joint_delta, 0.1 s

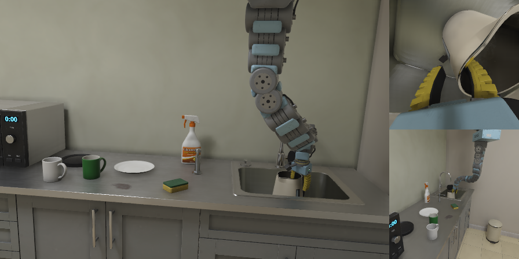R joints -50 2 19 21 36 -26 30, 532 227 918, 17 15 -97, -28 95 10, 42. Torso joints 562. Base. Camera -538 -908 1462, 39 90 -19, 92 -39 4

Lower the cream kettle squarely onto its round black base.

R484503494487489512487499 B500500500
